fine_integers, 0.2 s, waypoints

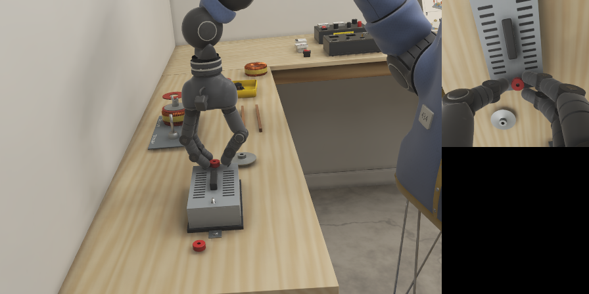R 655 10 77, 0 0 -100, 92 -38 0, 20, tips 0 -22 176, 15 20 178, -15 21 178. Camera 746 914 494, -10 -91 -40, -98 15 -9
65537,1022,7748,-26095,-17444,-49,1990,0,-2187,17646,1517,1985,17826,-1517,2122,17787

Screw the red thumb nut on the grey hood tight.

65576,781,7518,-24025,-20168,-43,1132,0,-1687,17646,1517,1485,17826,-1517,1622,17788
